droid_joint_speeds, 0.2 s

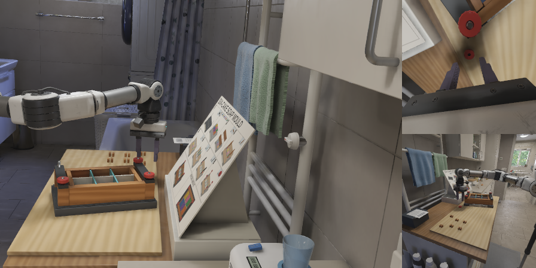R joints 46 95 -85 90 -85 95 -35, 796 -4 98, 0 0 -100, -98 17 0, 44. Torso joints 616. Camera 760 -1424 552, 14 96 -25, 99 -13 7

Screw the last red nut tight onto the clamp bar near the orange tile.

[0.00, -0.17, -0.16, 0.04, -0.17, -0.18, -0.58, 0.60, 0.000]
